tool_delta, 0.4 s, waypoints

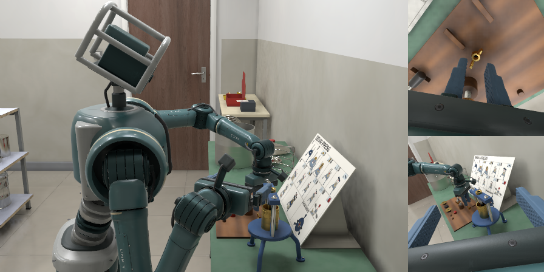R 84 331 843, 47 7 88, 88 3 -48, 110. L 198 601 1310, 0 100 0, -84 0 -55, 26. Base. Camera 655, 0 26 97, 100 0 0

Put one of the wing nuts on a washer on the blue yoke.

R500500500 L501500540500500495501 B500500500
